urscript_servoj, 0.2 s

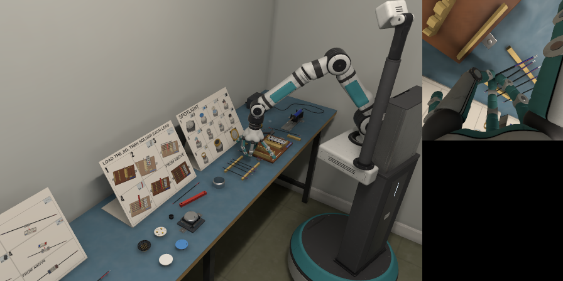R joints -49 29 103 5 44 -54, 406 431 49, 0 10 -100, -17 98 9, 6, tips 0 -6 145, 116 -38 125, 7 11 148, -9 11 149, -109 -35 131. Torso joints 587. Base. Camera -687 1547 1105, 66 -52 -53, -61 -79 1
servoj([-0.8632, 0.5088, 1.7965, 0.0956, 0.7658, -0.9491])
rq_move(246)
set_thumb([0.000, -0.006, 0.145])
set_index([0.116, -0.038, 0.125])
set_middle([0.007, 0.011, 0.148])
set_ring([-0.009, 0.011, 0.149])
set_little([-0.109, -0.035, 0.131])
set_torso([0.587])
set_base([0.000, 0.000, 0.0000])

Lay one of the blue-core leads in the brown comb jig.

servoj([-0.8335, 0.4450, 1.8588, 0.0897, 0.7313, -0.7580])
rq_move(255)
set_thumb([0.000, -0.001, 0.143])
set_middle([0.007, 0.007, 0.146])
set_ring([-0.009, 0.009, 0.148])
set_little([-0.111, -0.036, 0.130])
set_base([0.000, 0.000, -0.0001])
